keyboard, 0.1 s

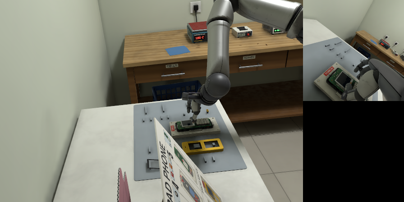R 82 543 810, -31 95 -2, -8 0 100, 22, tips 13 15 90, 13 64 91, 6 37 62, -8 34 55. Base. Camera 1418, -5 50 87, 100 9 0

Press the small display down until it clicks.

-
